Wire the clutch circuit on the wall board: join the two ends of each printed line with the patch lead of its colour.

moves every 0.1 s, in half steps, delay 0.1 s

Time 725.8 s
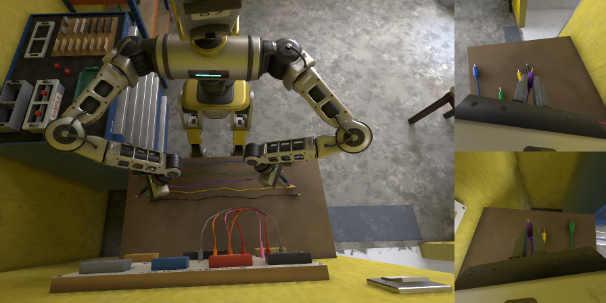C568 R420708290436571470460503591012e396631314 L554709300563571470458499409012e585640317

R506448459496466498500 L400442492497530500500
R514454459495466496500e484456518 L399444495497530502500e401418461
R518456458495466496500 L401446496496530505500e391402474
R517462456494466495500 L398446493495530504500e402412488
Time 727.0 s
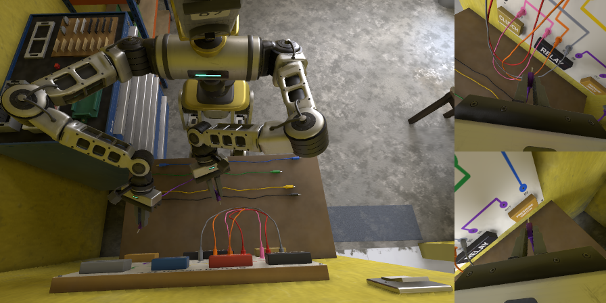C568 R432687261491570429407519530012e379617328 L487683279513570430408483465012e543612305

R515506468497464492500 L427516412497534510500
R515508471497466492500 L432522413499532508500
R514510472499470493500e492510509 L441526417499528508500
R511508471501476494500e495514504 L455524426498522507500
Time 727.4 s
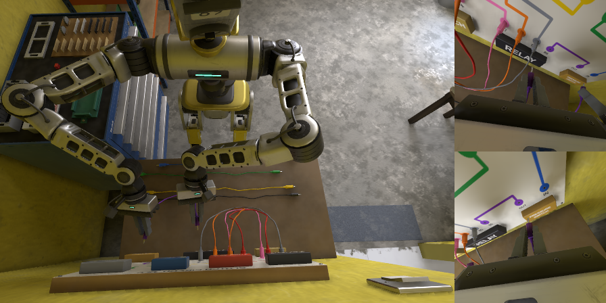C568 R435688255510568428403524508012e375620331 L474686262495569428404478486012e542615304

R508506468500482497500e500512497 L467520435499516506500
R505504468499490498500e510504487 L481512446500510503500
R505502468499496498500e512496486 L492508458501506502500
R502500476500498500500e512500486 L501504472
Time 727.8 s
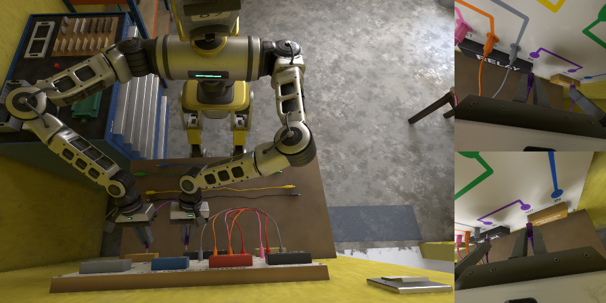C568 R437689248520568430403526497012e376622330 L467689249485568429403475496012e539621303

R500502487e508502491 L502504483
R501500494
hold
hold
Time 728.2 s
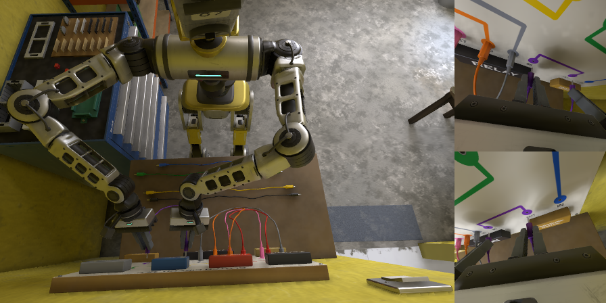C568 R437689245521568430403526497012e378622328 L467690246484569429403474497012e539622303

hold
R500500490 L501500489
R499498483 L502498480497498500500
R500500480 L501498479
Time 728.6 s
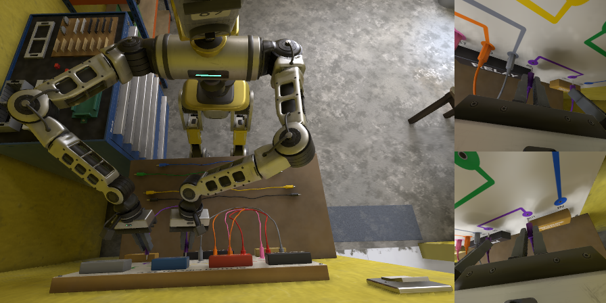C568 R437689244520568430403526497012e378622328 L467689245484568429403474496012e539622303

R500500480 L500500480
R500500480 L501500479
R498498478 L504498479
R498498484497502500500
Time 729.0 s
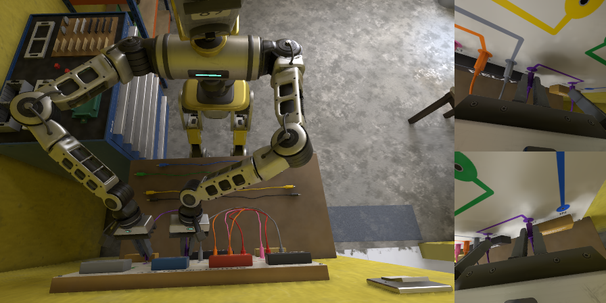C568 R437689240521569430403526497012e380622326 L467689241485568429403474496012e538623303

L503500488
hold
hold
R495498481 L505500481496498501500
R495498474497502500500 L508500474
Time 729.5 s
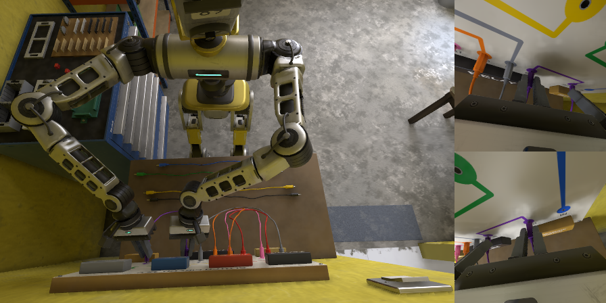C568 R437690240521568430403526497012e381622325 L467689241484568429403474496012e538623303

R494498469 L508500468
R494498469 L510500464496496498500
R492498471
L509500473494496499500
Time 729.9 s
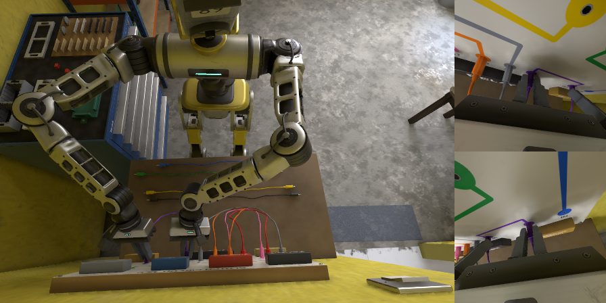C568 R437690238521569431404526497012e382621324 L468689239484568429403474496012e537624303

hold
hold
R495498486 L506500488497498500500
R498498501496502501500 L501498502499500498500
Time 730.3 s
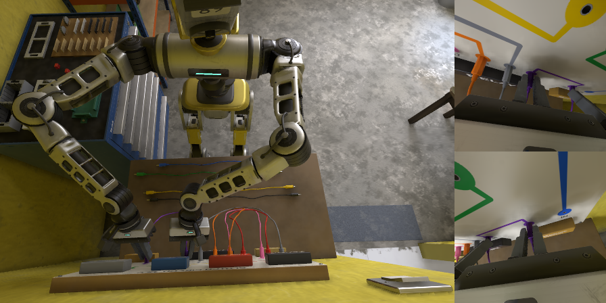C568 R437690238521569431404526496012e382621324 L468690239484568428404474496012e537624303

R500498503 L500498503
hold
R501498502500500500500 L501498502
hold
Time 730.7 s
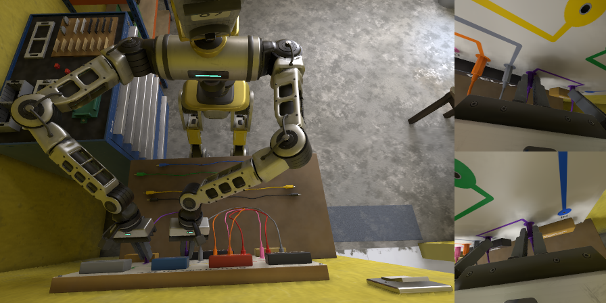C568 R437690238521568430403526497012e381622325 L468690239485568428403475496012e538623303

hold
R500498503500500500510 L500498503500500500510
hold
R498496504500500500507 L501498504
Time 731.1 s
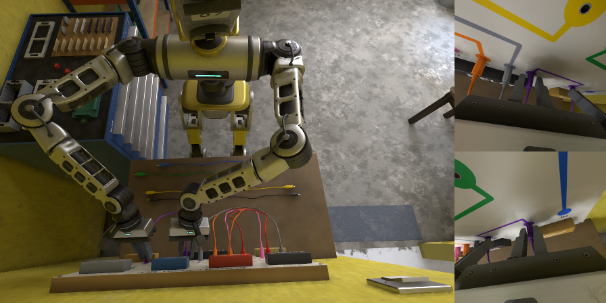C568 R437689239521568430403526497022e381622325 L468689239485568428403475496022e538623303

R498494507 L502496506
R497492512 L504490512500498500500
R492484529500504500500 L511482534500496500500
R490480546500510503500 L520478558500490500500
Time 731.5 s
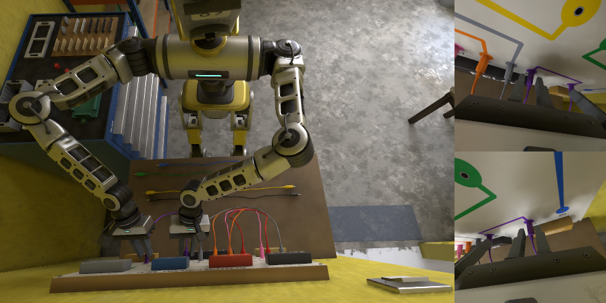C568 R437688241520568430403526497021e380621326 L468688242485568428403475496022e538622303

R489490554501518504500e482494522 L535484577500482497500
R487504555501526504500 L548492587501474494500
R486516554501534507500 L558502591502468493500
R486522551501536507500 L564508592502464493500
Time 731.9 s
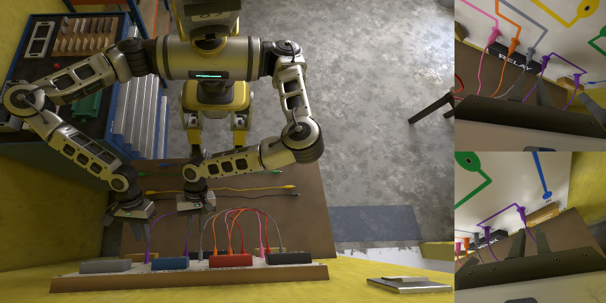C568 R433687254504569428404522516021e376622331 L478685262500569427405477478022e543616304

R490526549502536506500 L570512590502462493500
R487526548502538506500 L572514589502462493500e494498499
R488530550503538508500 L576518588504462492500e496502498
R488532553503536508500 L579522585505462491500
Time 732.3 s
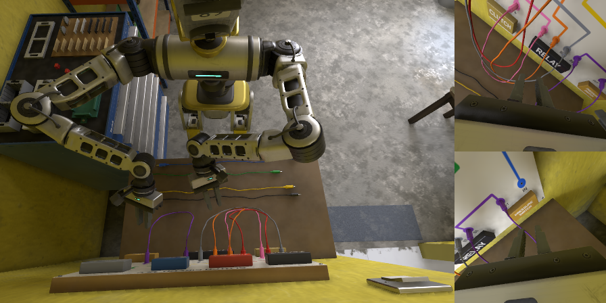C568 R431693265481570431411517542021e380625326 L493688281523569432414482453022e543616304

R488534553505536506500 L583526577507462492500
R488534553505538506503 L587530569507462492500e504502499
R488536553505538506500 L593534557507462492500e508502501
R488538553505538506500 L594538546507460492503
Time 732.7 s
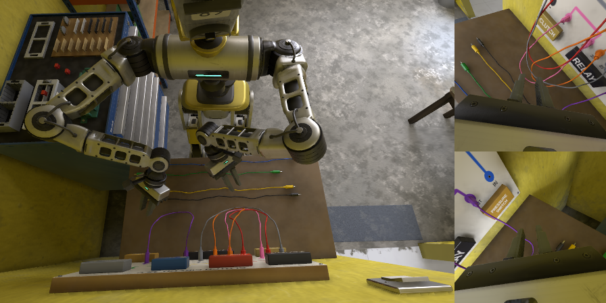C568 R428700276460570441426512566024e386630320 L512694296544570444429489431022e545617304

R488540550506538505500 L598546535508460494500
R491540547505536504500 L598548522508462494500
R491538547505536504500 L599550514506464495500
R492538545506536505503 L599552509506464498500
